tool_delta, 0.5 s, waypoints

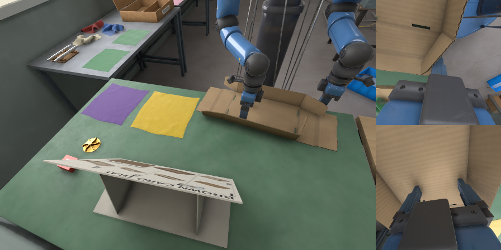R 204 564 532, 0 100 0, -46 0 -89, 94. L 500 548 523, 0 100 1, 46 -1 89, 0. Base. Camera 578, -7 76 64, 100 9 0

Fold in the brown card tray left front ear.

R500499513501500500501 L501486502500499499500 B500500500
